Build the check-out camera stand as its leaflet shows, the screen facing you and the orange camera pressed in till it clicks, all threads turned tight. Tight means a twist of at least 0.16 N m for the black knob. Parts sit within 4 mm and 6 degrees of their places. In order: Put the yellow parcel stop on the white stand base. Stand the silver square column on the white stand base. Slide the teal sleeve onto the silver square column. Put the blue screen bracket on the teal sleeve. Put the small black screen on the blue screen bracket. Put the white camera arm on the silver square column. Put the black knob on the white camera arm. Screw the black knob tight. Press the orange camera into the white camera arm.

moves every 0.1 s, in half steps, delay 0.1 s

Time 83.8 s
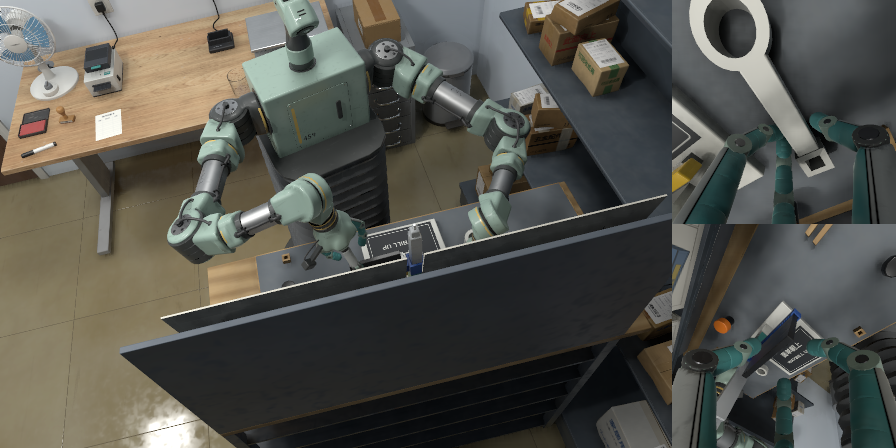C555 R472756407525597502454510588057t500463646i531519646m469518647e391724409 L554811422500600500600500508020t500539647i507496648m493496648e576753489

R371590513483422517500 Lt500495500
R388616524483420519500 Lt500499500i496502498m504502498
R395626534486418520500 Lt500488497i483509489m517509489
R401630539488418519500 Lt500477491i471516476m529516476
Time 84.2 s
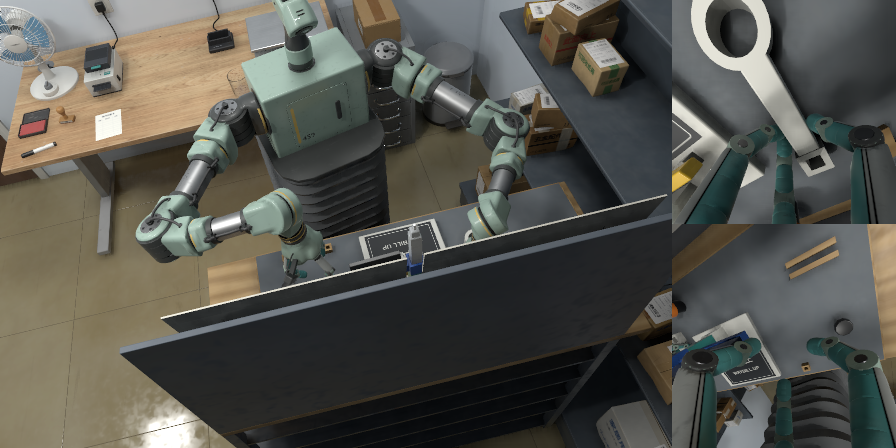C555 R452773410515599501420511558058t500463646i532519647m468518646e374729412 L554811422500600500600500508017t500536647i506498648m494498648e576753489

R403628543490418518500 Lt500469486i464520464m536520464
R408620541493422517500
R416608538495428515500 Li464520465m536520465
R432584530496442512500
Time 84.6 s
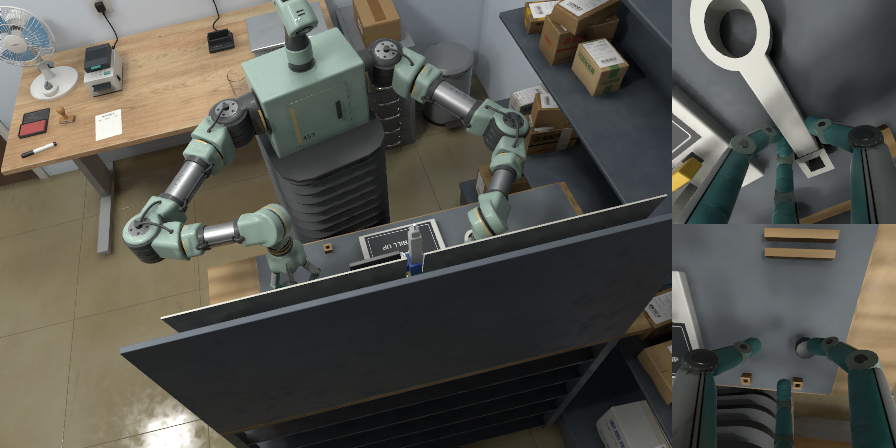C555 R436793416505600501402504518058t500463646i532519647m468518646e363735417 L554811422500600500600500508013t500534646i505498647m495498647e576753489

R451560523497456510500
R472534516498474507500
hold
hold
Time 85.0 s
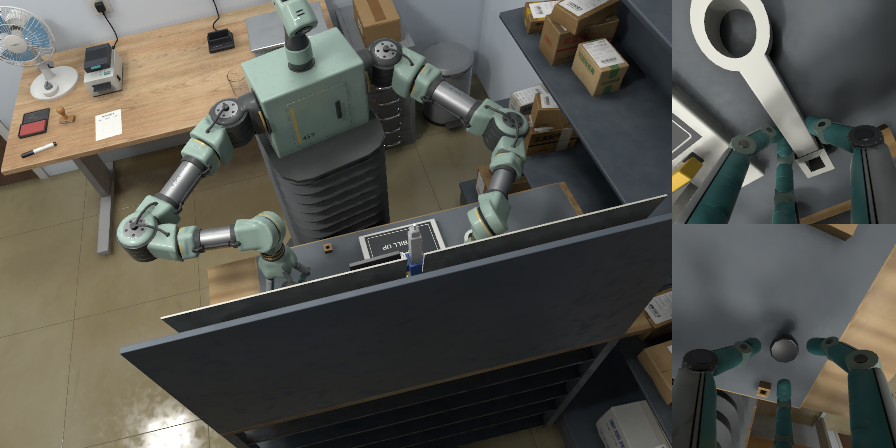C555 R430801418500600500400500498058t500463646i532519647m468518646e359737419 L554811422500600500600500508013t500534646i505498647m495498647e576753489

hold
hold
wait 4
R501496502 L497478503
L492456503500498500500
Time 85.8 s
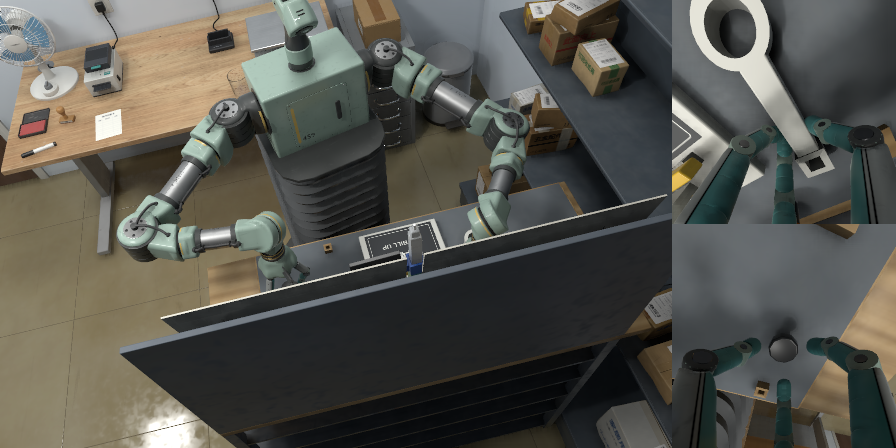C555 R430801418500600500400500498058t500463646i532519647m468518646e360737419 L554811422500600500600500508013t500534646i505498647m495498647e576753489

L482426504
L470406506500496500500
L456384507500496500500
L443366507502494499500
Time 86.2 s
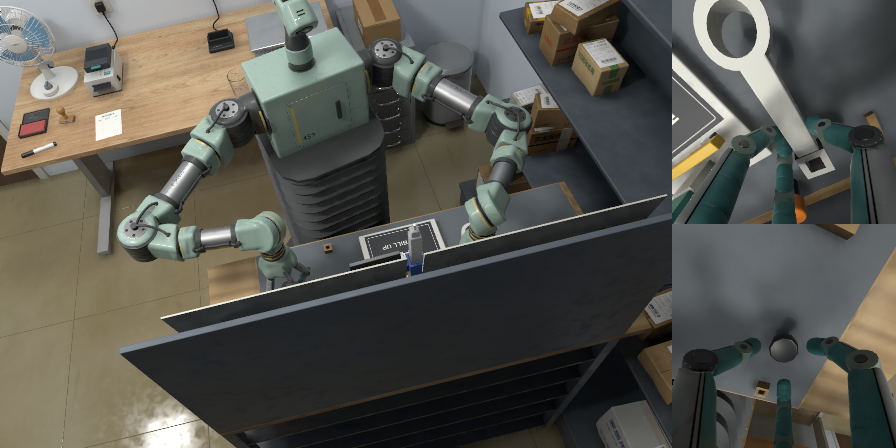C555 R430801418500600500400500498058t500463646i532519647m468518646e360737419 L550798422500600500600500510013t500534646i505498647m495498647e576745488

L437354507502494499500
L433350509502494499500
L431348509500494500500
L429350510501494502500
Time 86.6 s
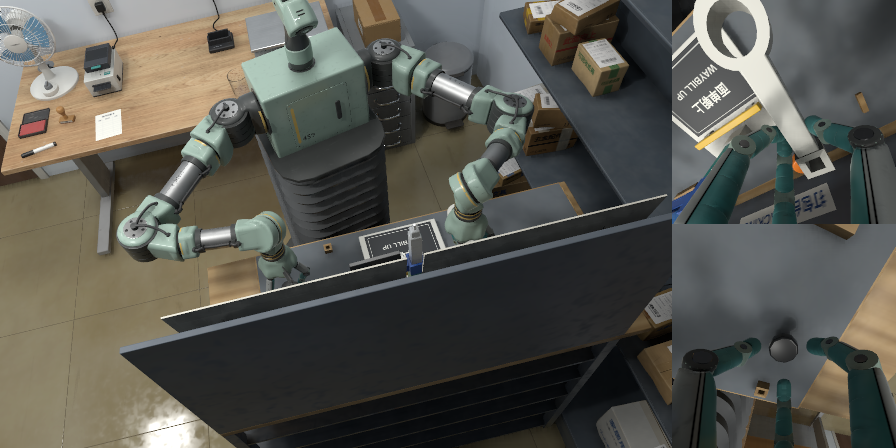C555 R430801418500600500400500498058t500463646i532519647m468518646e360737419 L541778423501600500599499513013t500534646i505498647m495498647e575734484

L429348510501494502500
L430350512501494502500
L432348511500494500500
L429352510502494499500
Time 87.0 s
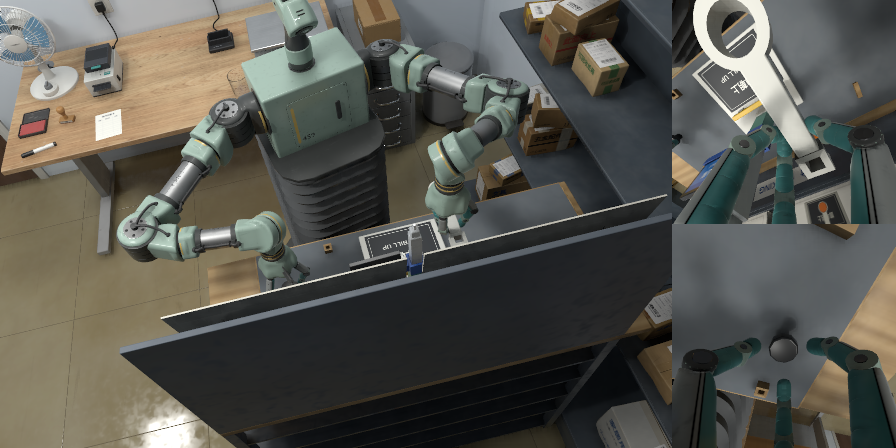C555 R430801418500600500400500498058t500463646i532519647m468518646e360737419 L530754424500600500599500516013t500534646i505498647m495498647e569718480

L417364506502494499500
L403386500
L399430497500496500500
L409474494
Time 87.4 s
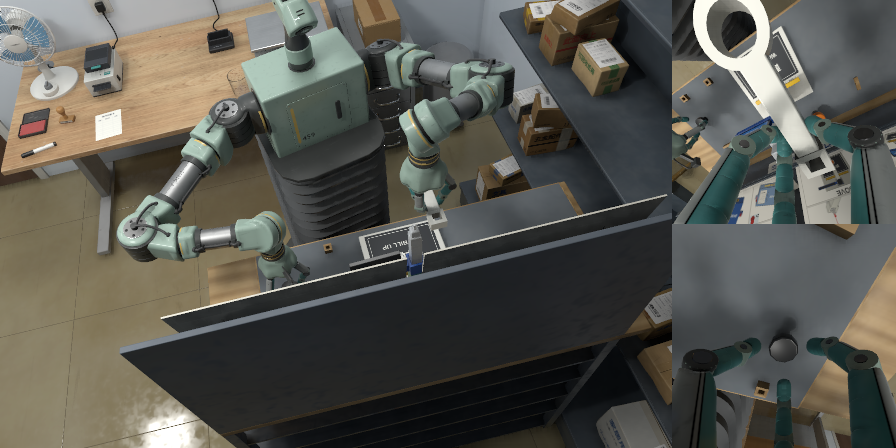C555 R430801418500600500400500498058t500463646i532519647m468518646e360737419 L514731424500600501598499520013t500534646i505498647m495498647e555698474

L439512496
L470532498
L492528501
hold
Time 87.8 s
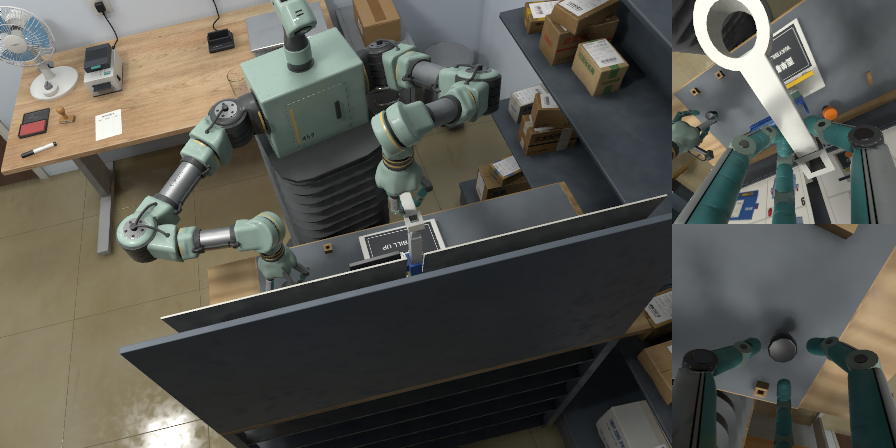C555 R430801418500600500400500498058t500463646i532519647m468518646e360737419 L506735423501600501598499520013t500534646i505498647m495498647e551701470

hold
hold
hold
L499500504
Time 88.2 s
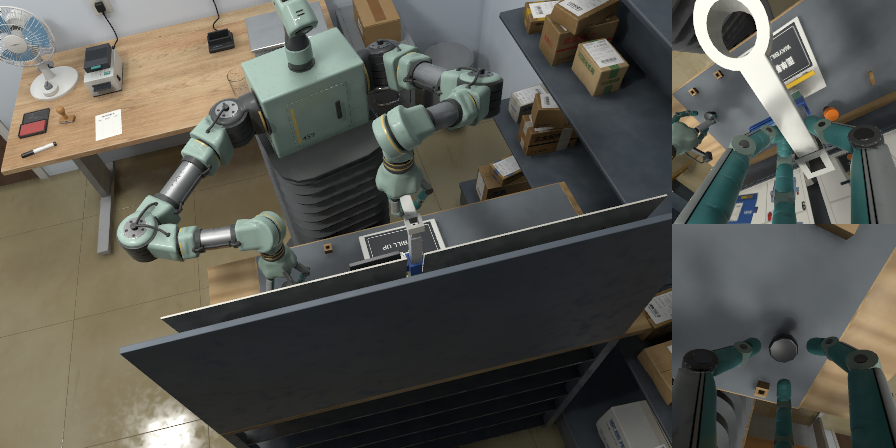C555 R430801418500600500400500498058t500463646i532519647m468518646e360737419 L506735423500600501598499520013t500534646i505498647m495498647e551702470

L502504506503500501500
L504510505504500501500
L504512505
L501512504503500501500
